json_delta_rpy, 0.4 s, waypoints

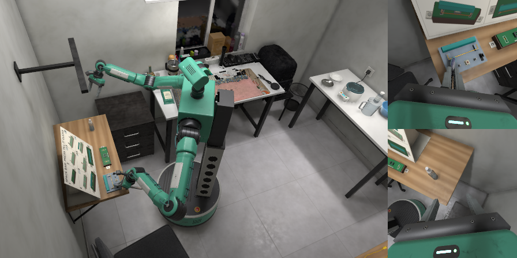R 798 -247 1012, 24 44 -87, 89 -46 1, 70. L 460 382 852, 57 -3 -82, -5 -100 0, 6. Base. Camera 95 1255 2459, -3 -66 -75, -99 -8 11

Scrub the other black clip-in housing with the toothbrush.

{"right": {"position": {"x": -0.6, "y": -0.1, "z": 0.6}, "rotation": {"roll": 0.1, "pitch": 0.0, "yaw": 0.0}}, "left": {"position": {"x": 12.6, "y": -37.5, "z": 15.1}, "rotation": {"roll": 0.0, "pitch": -0.1, "yaw": 0.0}, "grip": 0.00}, "base": {"forward": 0.1, "left": 0.0, "turn_left": 0.0}}
